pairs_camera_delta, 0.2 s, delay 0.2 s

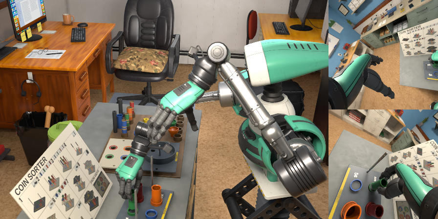R -109 289 1364, -1 89 45, -56 37 -74, 20, tips 15 29 124, 24 64 126, 6 64 125, -10 42 56, -22 42 51. L 23 54 994, -1 89 46, 93 -16 33, 96, tips 15 12 123, 21 -106 124, 4 -106 125, -13 -107 122, -28 -104 102. Base. Camera 977, 1 -89 -45

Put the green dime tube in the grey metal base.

R: position x=-1 y=+4 z=+3 grip=-15 thumb thumb_x=+1 thumb_y=+15 thumb_z=-4 index index_x=-1 index_y=-6 index_z=-2 middle middle_x=+0 middle_y=-6 middle_z=-2 ring ring_x=+0 ring_y=-1 ring_z=+1 little little_x=+0 little_y=+0 little_z=+0 | L: position x=+0 y=+0 z=+0 | base forward=+0 left=+0 turn_left=+0.0
